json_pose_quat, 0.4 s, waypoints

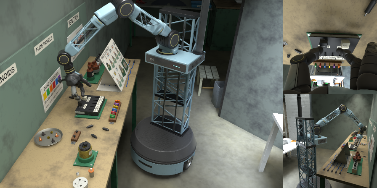R 723 -246 98, -12 24 -96, -88 -47 0, 42, tips 0 -34 176, 30 117 164, 0 31 178, -30 121 160. Camera 1707 895 1003, -71 -48 -52, -57 82 2
{"arm": {"position": [0.723, -0.246, 0.098], "rotation": [0.073, -0.849, 0.511, 0.117], "gripper": 0.042, "thumb": [0.000, -0.034, 0.176], "index": [0.030, 0.117, 0.164], "middle": [0.000, 0.031, 0.178], "ring": [-0.030, 0.121, 0.160]}}

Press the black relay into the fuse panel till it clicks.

{"arm": {"position": [0.715, -0.249, 0.076], "rotation": [0.072, -0.849, 0.511, 0.118], "index": [0.030, 0.120, 0.160], "ring": [-0.030, 0.124, 0.157]}}
